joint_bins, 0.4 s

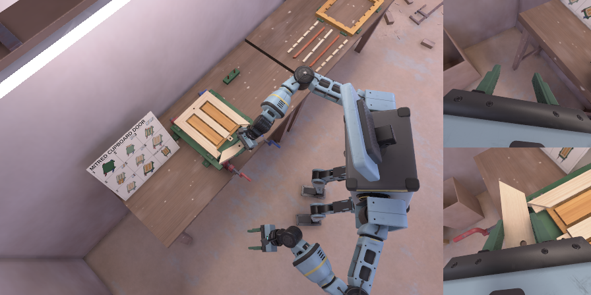R joints 119 27 -101 89 -114 39 38, 663 -34 990, 59 45 -66, 61 -79 1, 48. L joints 109 79 -85 125 -134 64 64, 539 395 1006, 74 10 -67, 14 -99 0, 62. Torso joints 421. Base. Camera 618 487 2360, 8 -36 -93, -99 -13 -3

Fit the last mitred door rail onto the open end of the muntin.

129 129 128 130 130 129 128 84 128 129 128 130 128 129 129 143 128 130 128 128
